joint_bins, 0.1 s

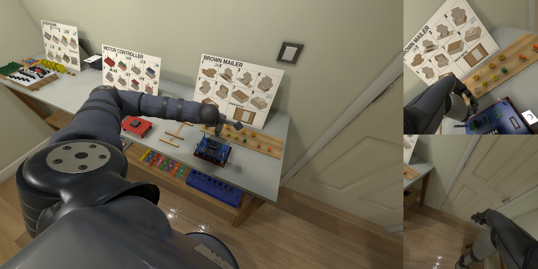R joints -8 64 54 127 79 -105 16, 357 -452 331, 0 0 -100, 100 0 0, 96, tips 15 -12 123, 21 106 124, 4 106 125, -13 107 122, -28 104 102. L joints 59 60 -79 116 32 -72 78, 519 273 81, 0 1 -100, -97 -24 0, 2, tips 15 -33 124, 16 -58 125, 6 -44 65, -10 -41 58, -21 -41 52. Torso joints 736. Base. Head 38 50. Camera 110 47 622, 50 40 -77, 62 -78 0

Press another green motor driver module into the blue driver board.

128 128 128 128 128 128 128 255 128 128 128 128 128 128 128 128 128 128 128 128 128 128 128 125 129 128 132 126 127 130 1 128 128 128 128 128 128 128 127 127 128 127 127 128 128 128 128 128 128 128 128 128
